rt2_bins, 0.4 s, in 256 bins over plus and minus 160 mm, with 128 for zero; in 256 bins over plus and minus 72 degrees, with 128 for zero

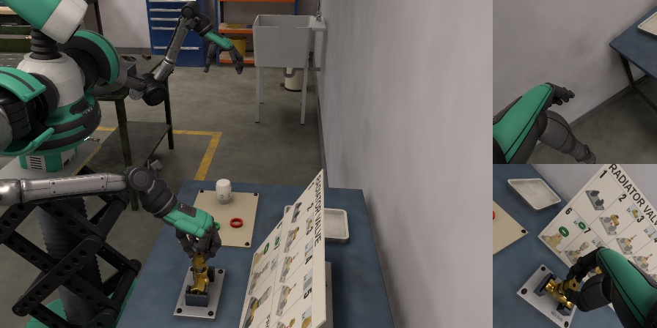R 482 -321 113, 3 -3 -100, 99 14 3, 14, tips 15 32 124, 24 58 125, 6 62 125, -10 43 56, -22 42 51. L 420 423 299, 0 0 -100, -100 0 0, 96, tips 15 12 123, 21 -106 124, 4 -106 125, -13 -107 122, -28 -104 102. Base. Camera 666 -1027 726, -10 87 -48, 99 11 0

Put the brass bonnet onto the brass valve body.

0 128 129 124 128 128 128 254 128 128 128 128 128 128 128 128 128 128 128 128 128 128 128 128 128 128 128 128 128 0 128 128 128 128 128 128 128 128 128 128 128 128 128 128 128 128 128 128
